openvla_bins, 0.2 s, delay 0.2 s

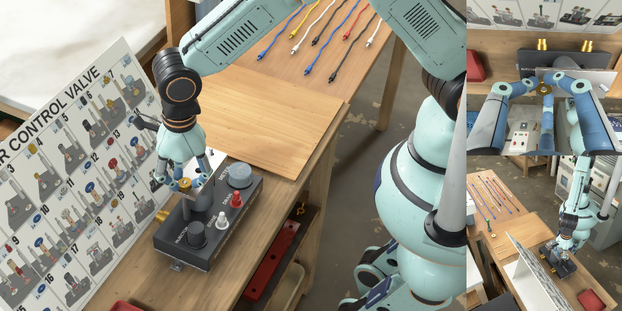R -95 48 1233, -1 71 70, 82 -39 41, 22, tips 0 -19 147, 17 -3 144, -13 17 147. Base. Camera 1067, 1 -71 -71

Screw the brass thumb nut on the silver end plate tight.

128 121 123 128 127 127 99 128 116 128 139 139 129 120 128 128 128 128 128
